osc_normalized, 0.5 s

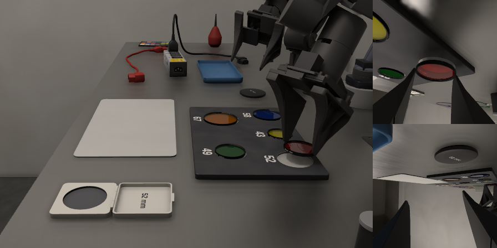R 262 -98 75, 50 70 -51, -86 48 -17, 75. L 244 305 37, 46 33 -82, -58 81 -1, 53. Camera 452 859 287, -4 -93 -37, -100 3 2

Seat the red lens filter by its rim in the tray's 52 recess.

[0.000, 0.000, 0.000, 0.000, 0.000, 0.000, -1.00, 0.014, 0.030, -0.053, -0.107, 0.184, 0.007, -0.38]
